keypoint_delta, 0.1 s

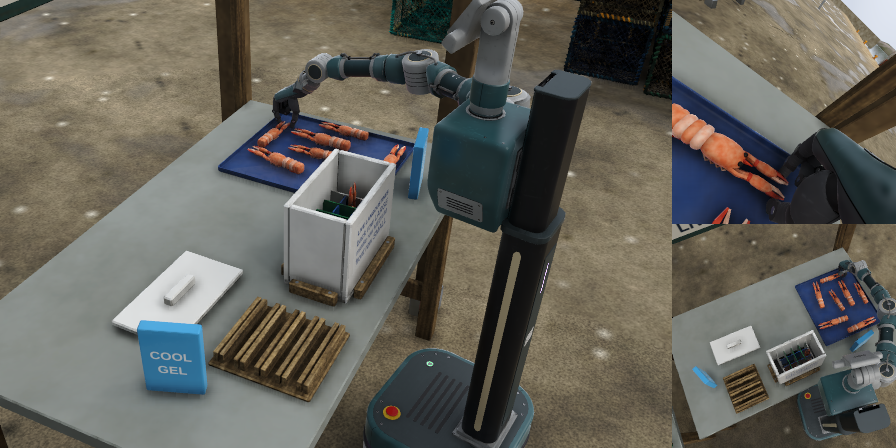R -111 1043 1988, -1 100 -1, -89 0 45, 14, tips 15 27 125, 15 68 126, 6 43 75, -10 40 66, -21 39 60. Base. Camera 1063, 2 58 81, 100 -4 0

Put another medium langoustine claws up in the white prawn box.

R500500500488500506512500494t501505498i501495498m500500498r500500498l500500498
